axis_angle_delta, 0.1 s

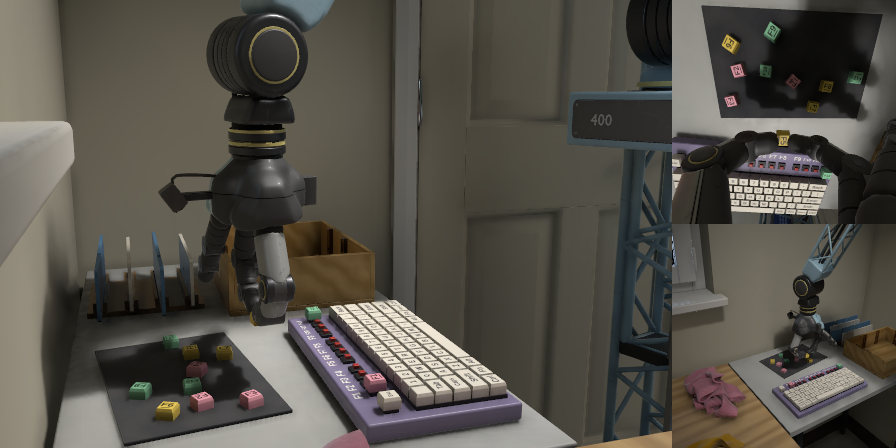R 726 -75 69, 0 -4 -100, -18 -98 4, 10, tips 0 -19 158, 30 127 155, 0 14 160, -30 126 156. Base. Camera 1053 587 306, -53 -82 -18, -84 54 0

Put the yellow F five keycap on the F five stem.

position: -1.9 1.9 0.0; rotation: 0.09 0.00 1.00 21.1; gripper: 0.0; thumb: 0.0 0.6 -0.3; index: 0.0 -0.1 0.0; middle: 0.0 -0.9 -0.4; ring: 0.0 0.0 0.0
base: 0.0 0.0 0.0
